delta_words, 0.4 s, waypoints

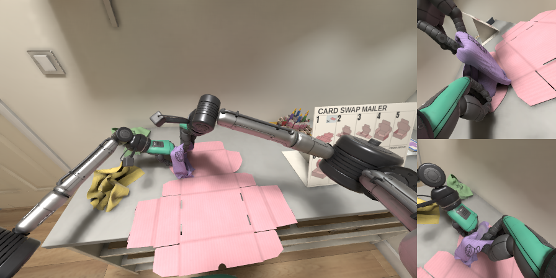R -79 347 355, -17 99 -4, -29 -1 96, 0, tips 15 38 124, 21 51 126, 4 49 126, -12 47 121, -28 85 110. L -147 474 380, 17 98 5, -94 18 -29, 0, tips 14 -44 122, 21 -57 125, 4 -57 125, -13 -57 122, -28 -59 109. Base. Head -6 33. Camera 490, 1 66 75, 100 -1 0

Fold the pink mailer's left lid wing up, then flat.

R left 2 up 1 away 2 tipaway 0t505541476i497475487m502486492r500501500l500501500 L down 19 near 2 tipnear 1 open 22t500524505i500500500m501500500r500500500l499500500 B500500500 E501500
